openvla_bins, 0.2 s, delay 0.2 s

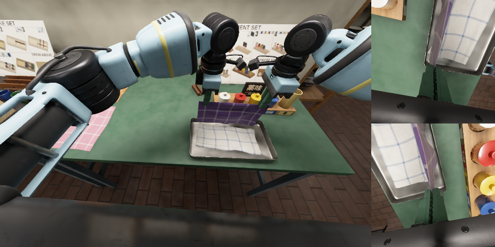R 277 -70 445, 1 62 79, 9 -78 61, 2. L 76 -83 455, 0 62 79, -9 78 -62, 2. Base. Head 4 52. Camera 456, 0 -61 -79

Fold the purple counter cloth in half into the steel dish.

128 139 129 135 128 128 7 128 139 129 135 128 128 6 128 128 128 128 128
